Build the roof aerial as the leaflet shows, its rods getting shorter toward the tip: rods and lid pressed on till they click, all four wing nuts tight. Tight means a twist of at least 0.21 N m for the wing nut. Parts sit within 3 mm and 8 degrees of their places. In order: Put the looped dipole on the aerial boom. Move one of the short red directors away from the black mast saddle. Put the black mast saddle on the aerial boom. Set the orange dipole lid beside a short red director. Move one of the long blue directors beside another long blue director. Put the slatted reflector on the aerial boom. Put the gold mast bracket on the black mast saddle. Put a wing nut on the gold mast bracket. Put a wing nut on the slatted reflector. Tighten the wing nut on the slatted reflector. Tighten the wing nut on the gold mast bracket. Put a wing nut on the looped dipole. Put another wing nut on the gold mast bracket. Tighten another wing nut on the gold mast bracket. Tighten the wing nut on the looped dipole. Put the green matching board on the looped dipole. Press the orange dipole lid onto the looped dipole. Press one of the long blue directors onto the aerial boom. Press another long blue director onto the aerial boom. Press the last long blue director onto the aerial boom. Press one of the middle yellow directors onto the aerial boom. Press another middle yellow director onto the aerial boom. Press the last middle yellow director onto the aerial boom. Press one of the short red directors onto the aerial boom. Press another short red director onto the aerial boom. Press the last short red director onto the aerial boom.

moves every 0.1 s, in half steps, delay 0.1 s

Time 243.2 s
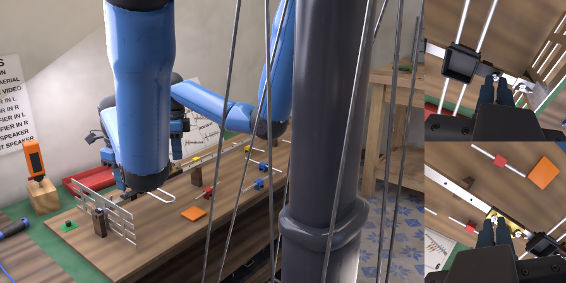C522 R467629533501600500514500401009e532586490 L431635499500600500458500409009e463584426

R498500502500388500500 L502500500500388500500
R498500500500390500500 L502498498500388500500
R498500500500388500500 L500498498500388500500
R498500500500388500500 L500500500500388498500
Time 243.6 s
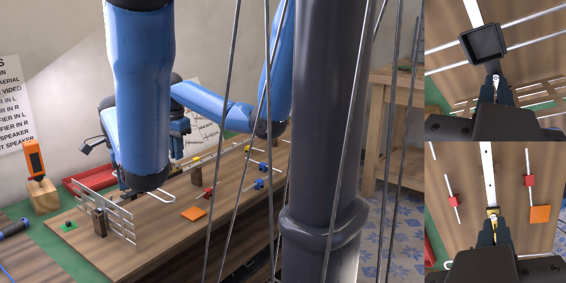C522 R466629534500600500584500445009e531586490 L431635499500600500541500409009e463584426

R498500502500388500500 L500500500500388498500
R498500502500390500500 L500500500500390500500
R500498500500390500500 L500500500500390500500
R500498500500388500500 L500500500500388500500
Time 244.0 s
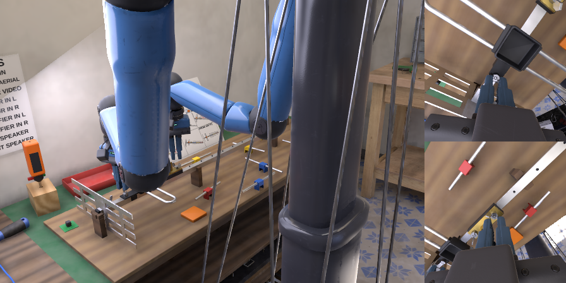C522 R465629534500600500596500527009e531585491 L431635499500600500596500471009e463584426

R500500500500392498500 L500500500500392500500
R498500502500414498500 L500498500500414500500
R498502502500442500500 L500500500500442500500
R498514500500470500500 L500504500500470500500
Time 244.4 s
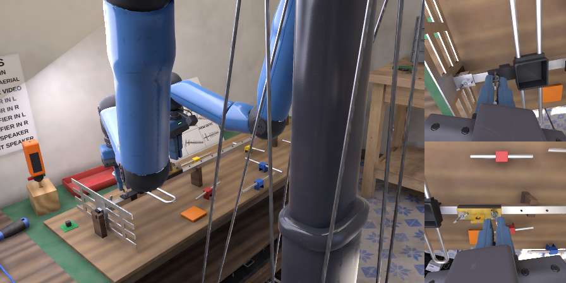C522 R465629534500600500550500587009e531585491 L431635499499600500589500546009e463584426

R500526498 L500508500
R500526500 L500514500
R502522500 L500518498
R500514500 L502514498
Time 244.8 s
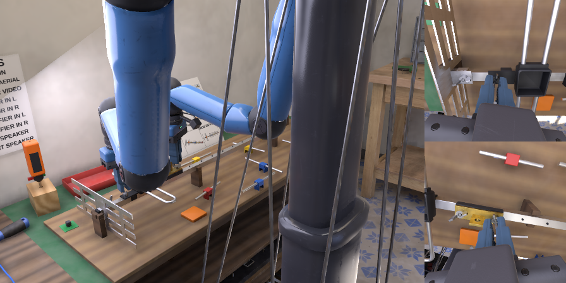C522 R465633534500600500538500593009e531585491 L431637499500600500582501557009e463584426

hold
hold
hold
R500498500500500500491 L498498500500500498491
R502498500500502500500 L498498502500502498500
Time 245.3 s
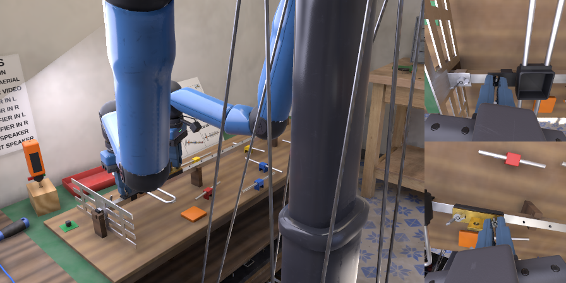C522 R465635534500600500538500593009e531585490 L431639499500600500582501557009e463584426

R500500500500516500500 L500498502502518500500
R500500500500534500500 L500498500502534500500
R500500500500548500500 L500498498500548500500
R500500500500556500500 L500498498500556500500
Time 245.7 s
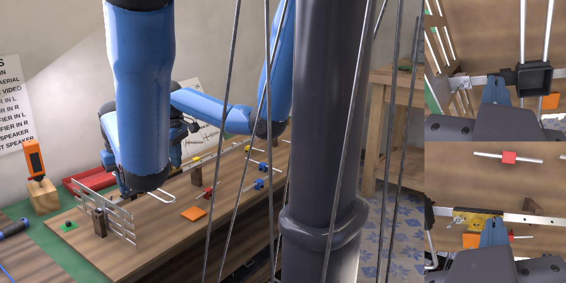C522 R465635534500600500549500587002e531585490 L431639499500600501589499546002e463584426

R500500500500560500500 L498498498500558502500
R502500500502560500500 L498498498500560502500
R502500500502560500500 L498498498500560500500
R502500500500560500500 L498498500500560500500
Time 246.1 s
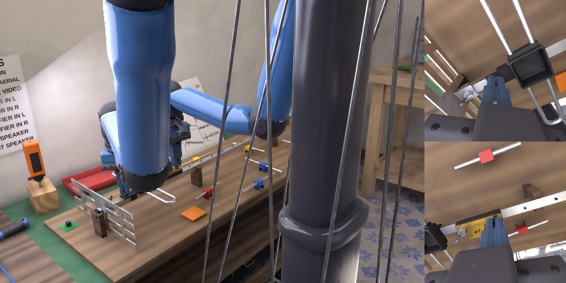C522 R465635534500600500582500558002e531585490 L431639499500600500600500504002e463584426

R502500502500560500500 L498498500500562502500
R502500502500558500500 L498498500500558502500
R502500502502538500500 L498498500500538500500
hold
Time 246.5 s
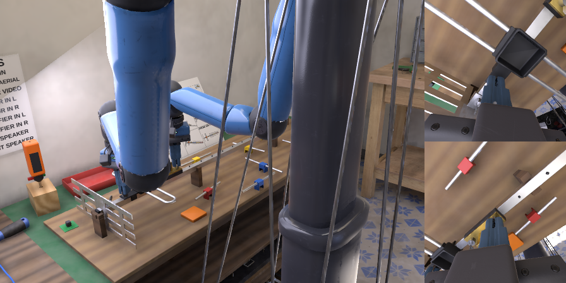C522 R465635534500600499598500518002e531585490 L431639499500600500592500462002e463584426

hold
L500500500500500500500
hold
hold
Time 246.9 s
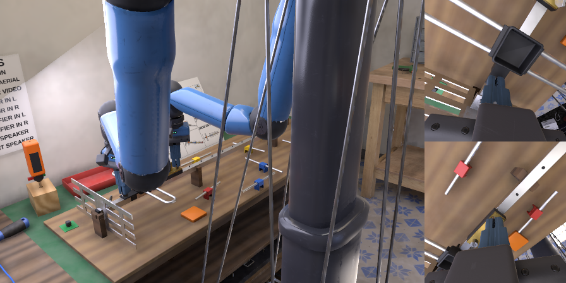C522 R465635534499600500599501513002e531586490 L431639499501600500590499457002e463584426

hold
L500500500500500500500
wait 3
R502500502500502498514 L500500500500500500526
R502500502500502498507
hold
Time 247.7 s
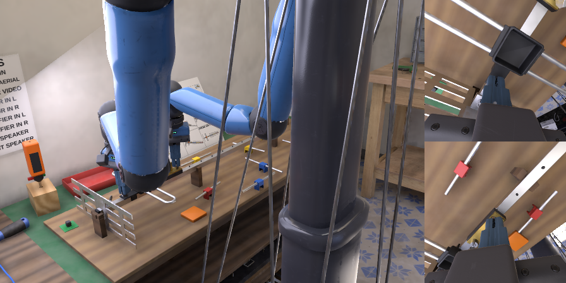C522 R465635534500600500599500512002e531585490 L431639499501600500591499458002e463584426

R502500502502502500500 L500500500500502500500
hold
hold
hold
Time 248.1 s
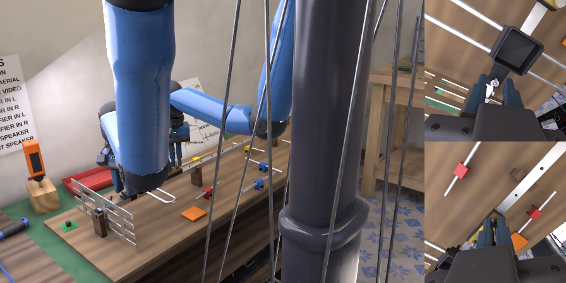C522 R465635534500600500599500511008e531586490 L431639499501600500590499457028e463584426

R500492498 L500492500
R500482500 L498480498500504502500
R508464503 L498456500504504503500
R517444505500498500500 L498428502510502504500
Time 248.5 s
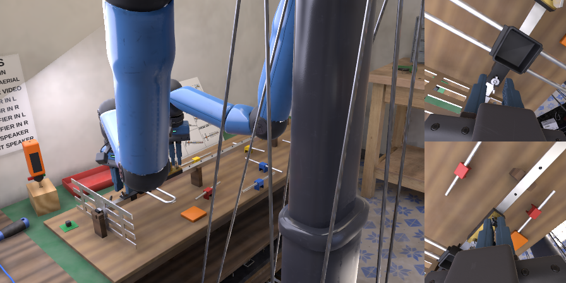C522 R465634534500600500599500511008e531585490 L431637499500600500590500456028e463584426

R544440514502496502500 L498406502511498506500
R577452525505492507500 L496396501511494506500
R600464533509490508500 L487414502512478502500
R613472540511490506500 L476448500512454500500
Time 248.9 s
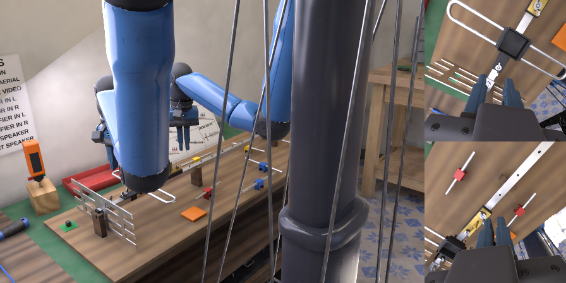C522 R475622537497600502599503515008e536586489 L430618499496600508590507457028e463584425

R618476543511490504500 L464482496507432495500
R619478541512488502500 L455506492500418490500
R619478541513488498500 L451518490494412489500
R621478541511490494500 L453518490492412488500
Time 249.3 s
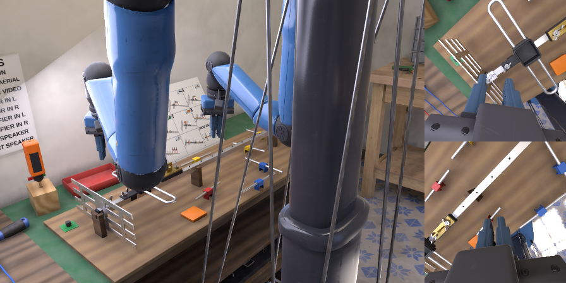C522 R500616546492599510597506523008e548588480 L423612499495599511600505504028e460583427

R623476541510490492500 L453518490494412489500
R623476541510490492500 L453518492493410491500
R613486538508490491500 L455518492495410493500
R600502531502492490500 L455516492496410497500
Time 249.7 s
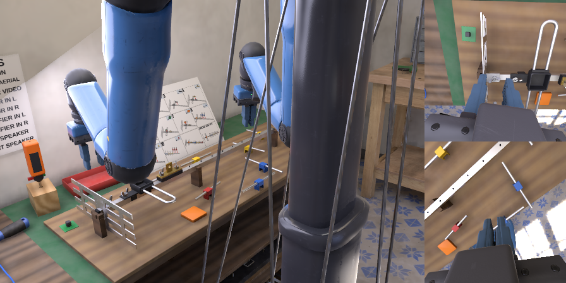C522 R526611555494598517595500531008e549588476 L412616496499600503575499567028e454581431

R572530520495494491500 L453516492496410497500
R537562508491496492500 L453518492498412498500
R514572500485500495500 L453518492500412500500
R505556495474500496500 L453518492500410502500
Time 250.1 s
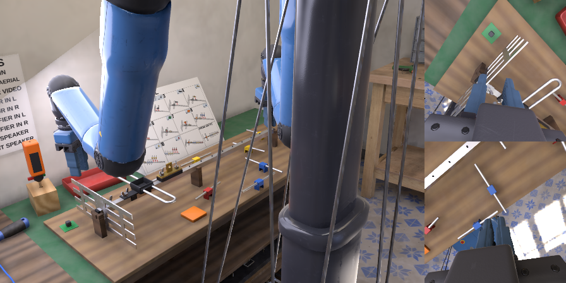C522 R542617560498599514593496536008e548588477 L402620495501600500515500599028e449579433

R501532494478500498500 L452520494500414502500
L456524494500418500500
R502502500498500500500 L466538494500434500500
L478558496502458500500
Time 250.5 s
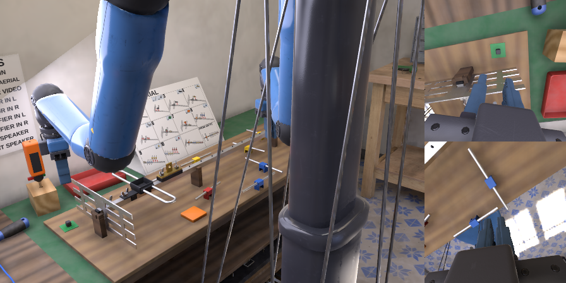C522 R543625559500600500593500536008e548588482 L391625493501600500451501587028e444576434

L490576496502480500500
L498586498
L500576500500500502500
L502554502
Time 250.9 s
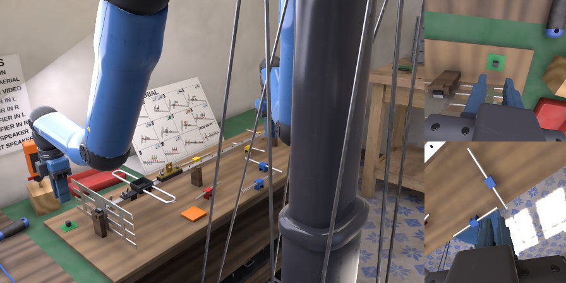C522 R543625559500600500593500536008e548588482 L388641493501600500434500575028e442576434

L502528502
L500510500
hold
hold
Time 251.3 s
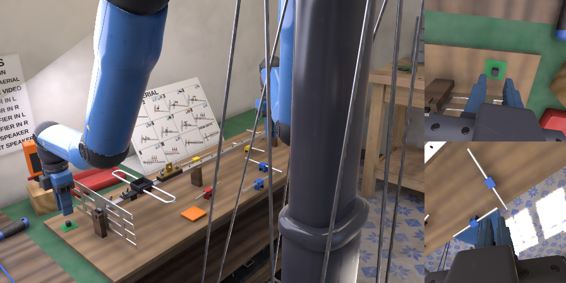C522 R543625559500600500593500536008e548588482 L388649493500600500434500576028e442575435

L502500498
L502510500
L500520500
L500534500500498500500
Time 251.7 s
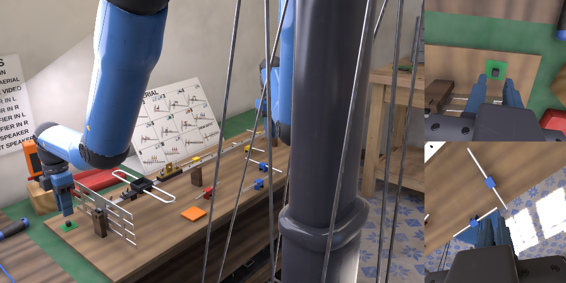C522 R543625559500600500593500536008e548588482 L389650493500600500435500576028e442575435

L500544500
L502540500
L500526500
L500512500
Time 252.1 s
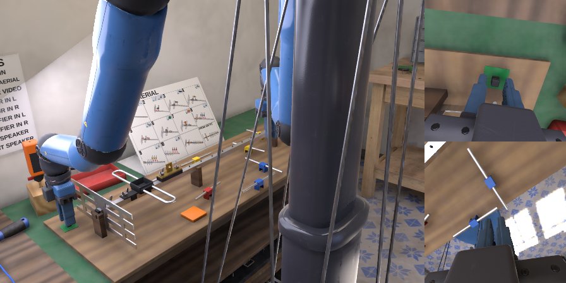C522 R543625559500600500593500536008e548588482 L389658493500600500434500575028e440573437

hold
hold
L500498498500500500472
hold
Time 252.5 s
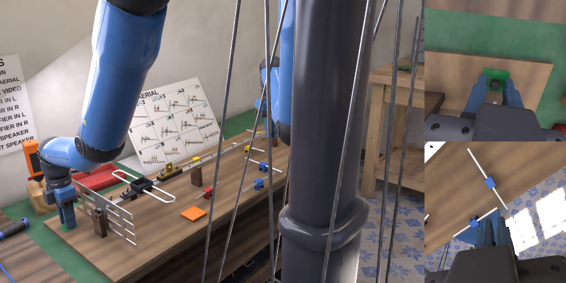C522 R543625559500600500593500536008e548588482 L389660493500600500434500575028e439573438

L500500500
hold
hold
hold
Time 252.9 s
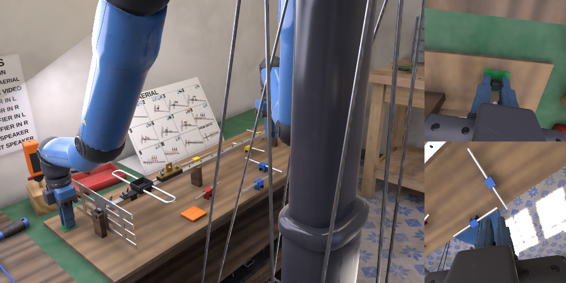C522 R543625559500600500593500536008e548588482 L389660493500600500434500575012e439573438

L500498500
L500490500
L500478500
L500458498
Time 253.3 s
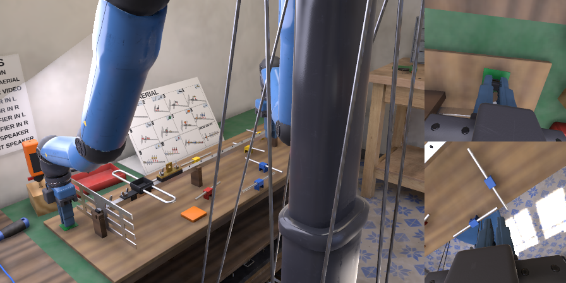C522 R543625559500600500593500536008e548588482 L389658493500600500434500575012e440573438

L500434500
L500408500
L502390500500502500500
L508386501500506500500
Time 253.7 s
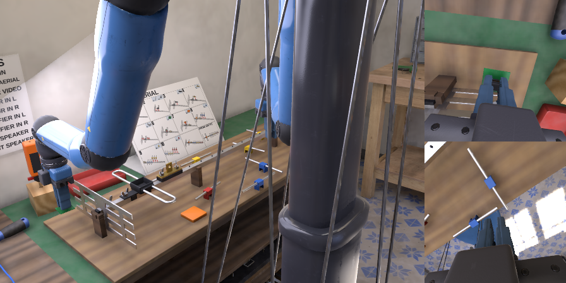C522 R543625559500600500593500536008e548588482 L388642493500600501434499575012e443576435

L518394503498512498500
L537420510498528498500
L557448520498548500500
L583480526498568500500
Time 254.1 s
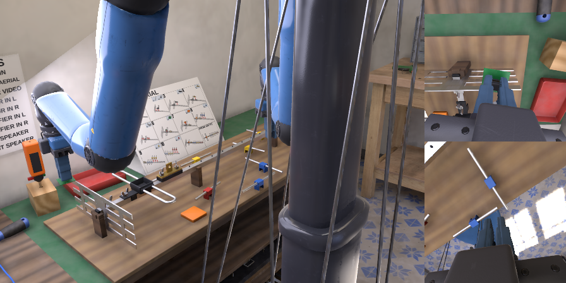C522 R543625559500600500593500536008e548588482 L394622494500600501447499585012e445577434

L602506532500580500500
L612520535500588500500
L614524536500592498500
L610528535500590498500
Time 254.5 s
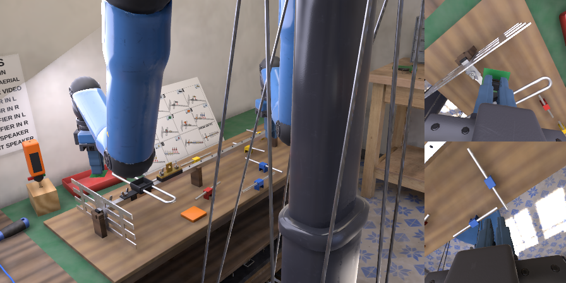C522 R543625559500600500593500536008e548588482 L417623502500600500508500600012e454580433

L602530534500584500500
L585528527500568500500
L564526519500550498500
L539522511500530498500
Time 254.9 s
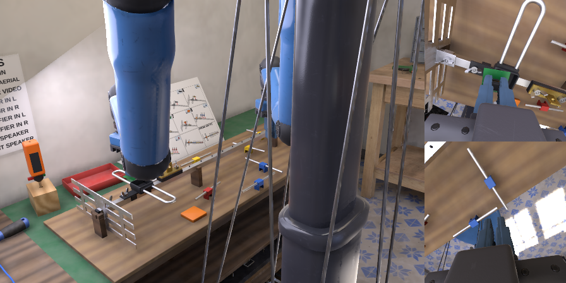C522 R543625559500600500593500536008e548588482 L438629508500600500561500579012e462581433

L517516505502516500500
L506508501
hold
hold
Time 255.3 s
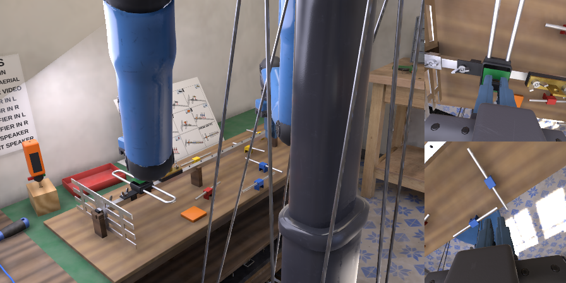C522 R543625559500600500593500536008e548588482 L442632509500600501570500572012e464582433

L500500500
L500502502
L498504502498500498500
L498506502
L500506502
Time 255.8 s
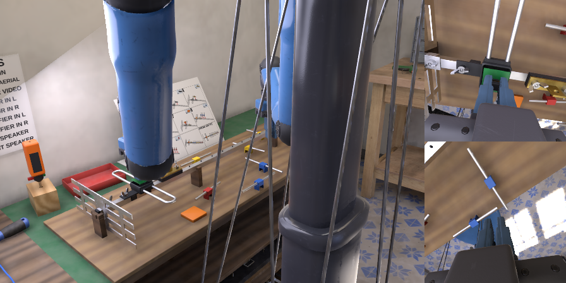C522 R543625559500600500593500536008e548588482 L441633510500600500570500572012e464581433

L500508500
L500510500
L500510500
L500508500
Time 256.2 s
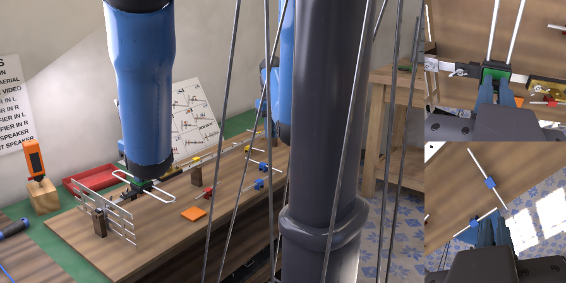C522 R543625559500600500593500536008e548588482 L441635510501600500570500572012e464581434

L500508500
L500510498
L500510500
L500510500
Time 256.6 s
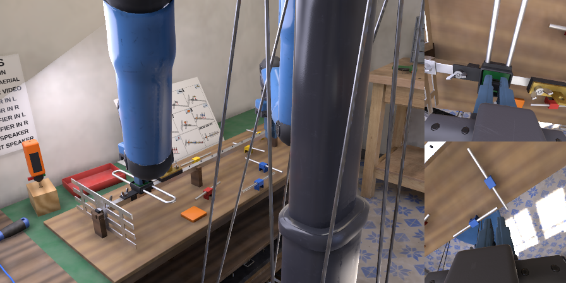C522 R543625559500600500593500536008e548588482 L441637510501600500570500572012e464581433

L500508500
L500508498
L500508500
L500506500
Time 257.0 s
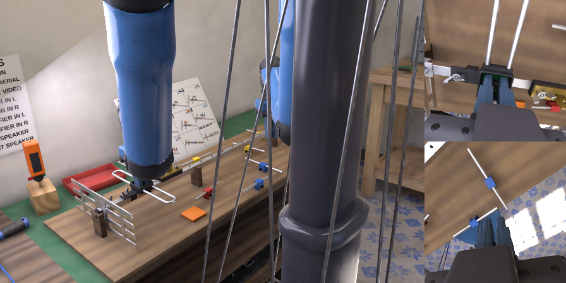C522 R543625559500600500593500536008e548588482 L441639510501600500570500572012e464581433

hold
L500506500
hold
L500500500500500500500
hold
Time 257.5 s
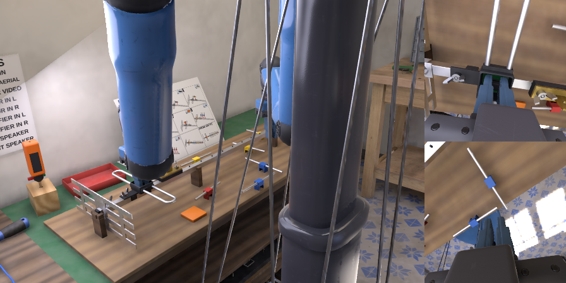C522 R543625559500600500593500536008e548588482 L441639510500600500570500572012e464581433

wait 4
L500500500500500500515
L500500500500500500506
hold
hold
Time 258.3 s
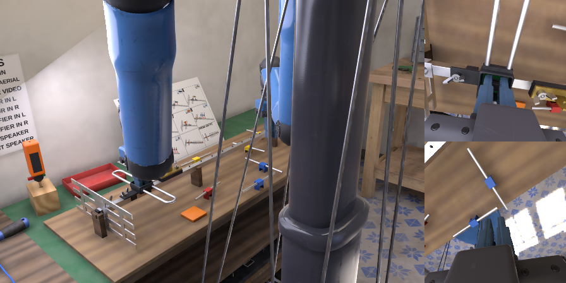C522 R543625559500600500593500536008e548588482 L441639510500600500570500572012e464582433

hold
hold
L500498500
L500488500
L500474500
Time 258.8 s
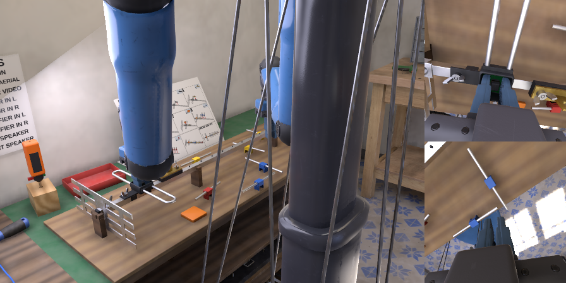C522 R543625559500600500593500536008e548588482 L441640510500600500570500572018e464582433

L500452500506500501500
L498430502511500504500
L495412493511500504500
L493406483511500504500
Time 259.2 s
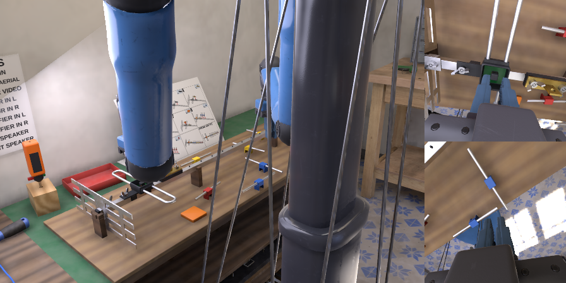C522 R543625559500600500593500536008e548588482 L441629510499600505570497572018e464582432

L482416464511500504500
L471432442511500506500
L462454416511500508500
L453472396510500510500
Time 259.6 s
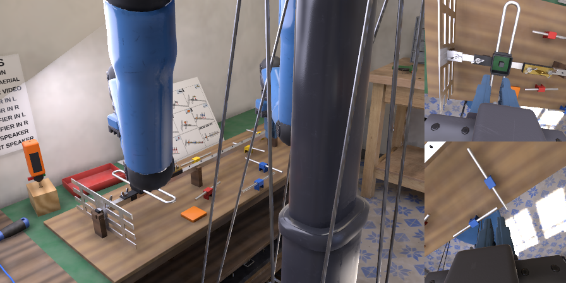C522 R543625559500600500593500536008e548588482 L437611503495599514570493571018e465584425

L449482386508500512500
L447486381504498511500
L447488381500498510500
L447488381496500511500
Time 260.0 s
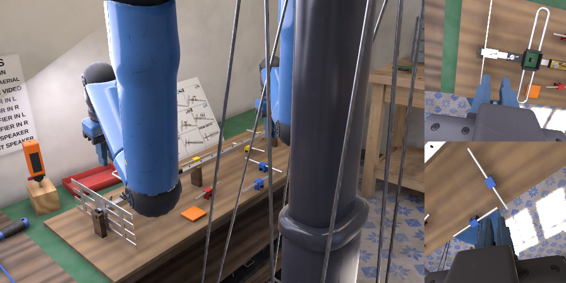C522 R543625559500600500593500536008e548588482 L426606479488597521570493571018e470587407

L445488381494498513500
L445488381494498513500
L448488379492498513500
L449492382488498510500
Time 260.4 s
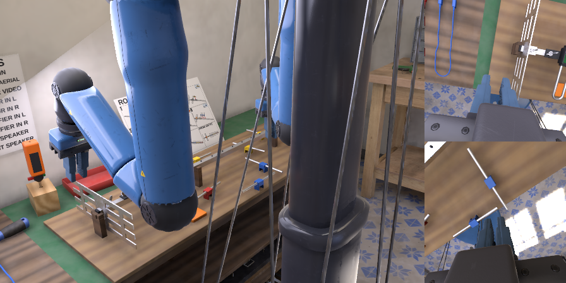C522 R543625559500600500593500536008e548588482 L415603453480596519570501571018e479587397

L457508397485498504500
L466526417486498498500
L478550441489498494500
L488568461490500490500
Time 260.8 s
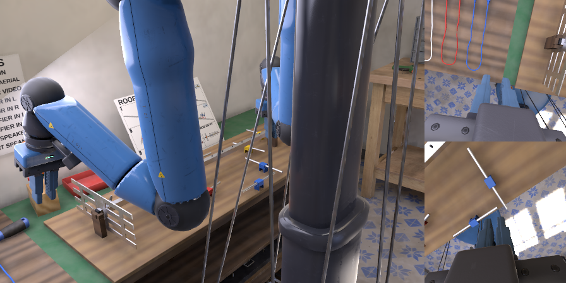C522 R543625559500600500593500536008e548588482 L405604431477597511569508572018e483587398

L496574479492500488500
L501568492494500487500
L507552497492500478500
L507534497488500474500
